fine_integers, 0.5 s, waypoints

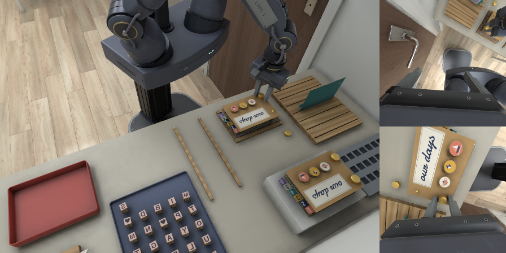R 447 16 61, 0 0 -100, -100 -5 0, 28. L 272 270 355, 0 0 -100, 0 -100 0, 110. Base. Camera 677 -570 668, -41 42 -81, 71 70 1
44717,1569,6099,22715,-21661,10,2795,27243,27009,35512,31402,0,-38,11000,0,0,0

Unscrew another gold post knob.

44676,1580,6158,17341,-26209,29,2795,27246,27004,35521,31407,0,-17,11000,-16,-4,2
